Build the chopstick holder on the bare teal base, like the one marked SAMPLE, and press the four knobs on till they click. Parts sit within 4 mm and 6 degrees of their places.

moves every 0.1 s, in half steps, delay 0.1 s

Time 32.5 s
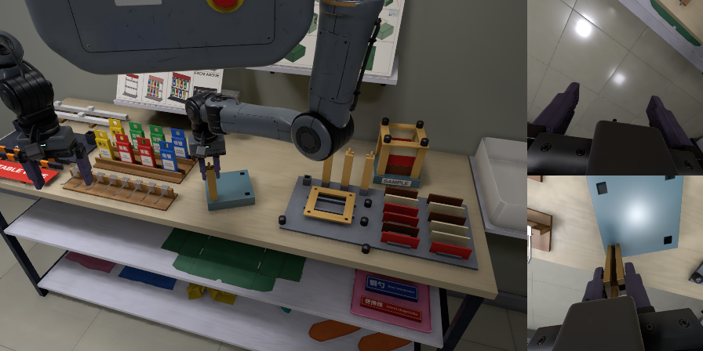C538 R460665462501600499598500520031e527593404 L388630411500600500599500512094e326522388

hold
R500498500
hold
hold
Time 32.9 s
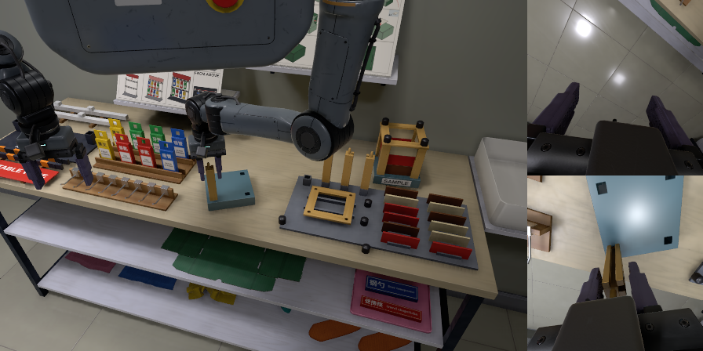C538 R460665462501600499598500520037e527593404 L388630411500600500599500512094e326522388

hold
hold
hold
hold
R500474500500500500503
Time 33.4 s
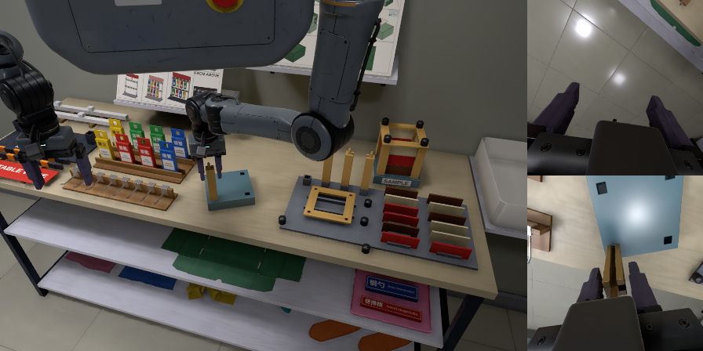C538 R460665462501600499598500520037e527593404 L388630411500600500599500512094e326522388

R502446500500502500500
R516426504
R533422508500504500500
R562446515500510500500
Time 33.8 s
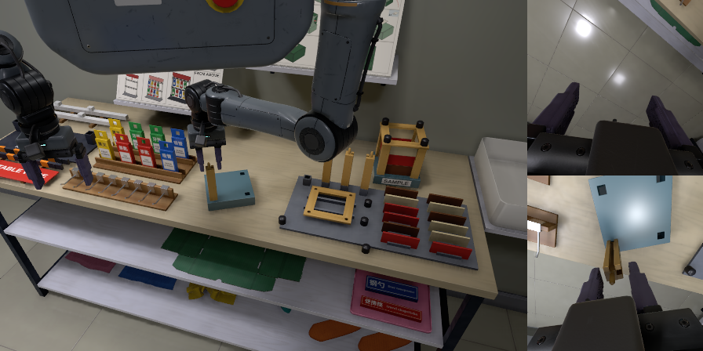C538 R463653463500600499598500519040e531593402 L388630411500600500599500512094e326522388

R587478521500516500500
R602496522500516498500
R604500523500516498500
R601502524500516500500
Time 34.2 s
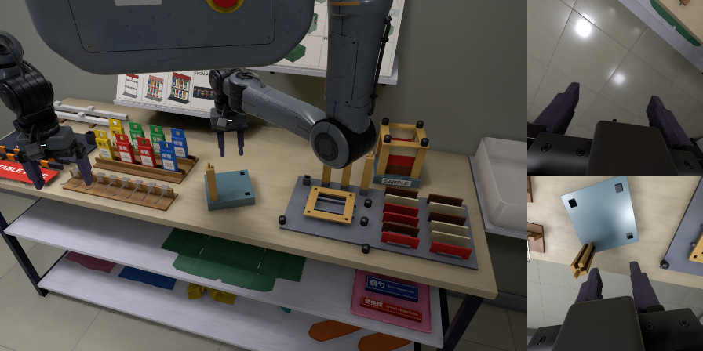C538 R482648467500600499600500508040e538593395 L388630411500600500599500512094e326522388

R599504524500516500500
R599502524500518498500
R601502524500518498500
R603500525500516500500
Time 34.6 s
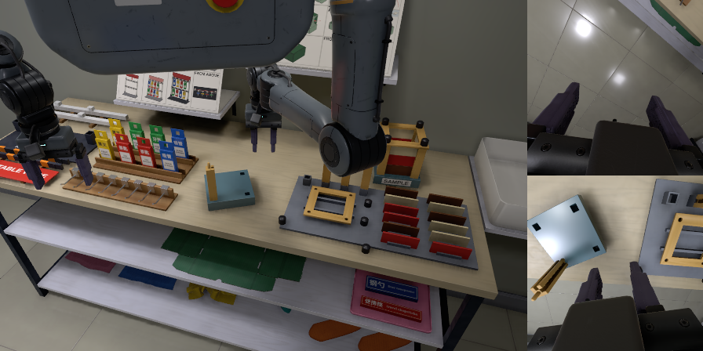C538 R504648472500600499600500495040e538592388 L388630411500600500599500512094e326522388

R602502522500516500500
R599502524500516498500
R599502526500516498500
R599500526502516499500
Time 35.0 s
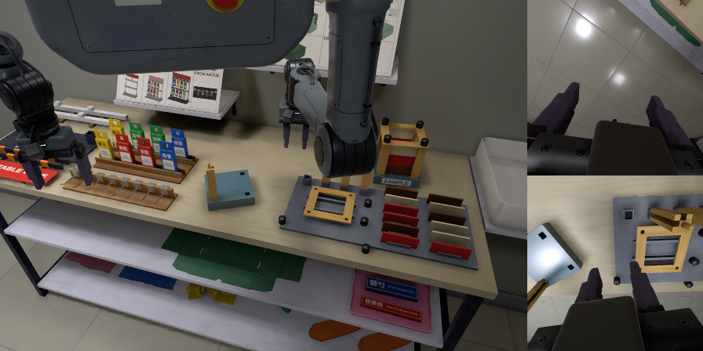C538 R527649477500600499598500482040e533592388 L388630411500600500599500512094e326522388

R595500523502516500500
R580502519500512500500
R556500514500508498500
R529500507500504498500
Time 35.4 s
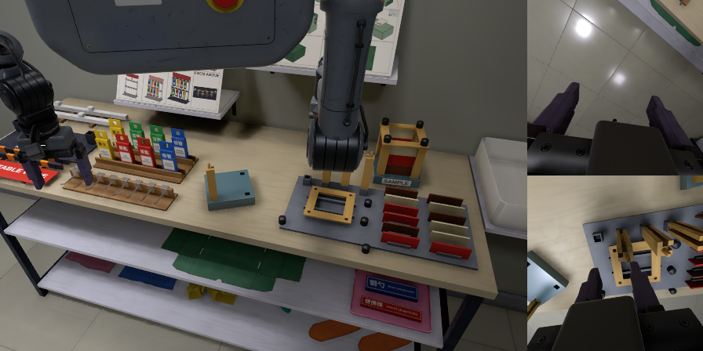C538 R546649482499600500596501472040e531593393 L388630411500600500599500512094e326522388

hold
hold
hold
R500518500
